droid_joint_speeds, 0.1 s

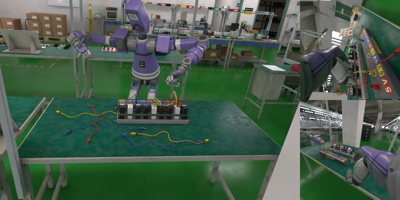R joints 89 91 -55 103 -38 63 156, 423 -294 267, -16 56 -81, 81 55 22, 9, tips 17 30 106, 18 64 108, 6 44 74, -10 40 66. L joints 43 105 -39 126 15 -3 34, 477 338 159, 62 16 -77, -51 83 -24, 11, tips 17 -28 107, 18 -65 108, 6 -43 74, -10 -40 66. Torso joints 414. Base. Camera 1934 471 692, -90 -18 -40, -22 97 7

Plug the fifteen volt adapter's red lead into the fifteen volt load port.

[0.00, 0.00, 0.00, 0.00, 0.00, 0.00, 0.00, 0.91, 0.000, 0.000, 0.000, 0.000, 0.000, 0.000, 0.000, 0.000, 0.000, 0.000, 0.000, 0.000, -1.02, 0.51, 0.76, 0.10, 0.50, 0.13, 0.34, 0.88, 0.000, 0.000, 0.000, 0.000, 0.000, 0.000, 0.000, 0.000, 0.000, 0.000, 0.000, 0.000, 0.001, 0.000, 0.000, 0.00]
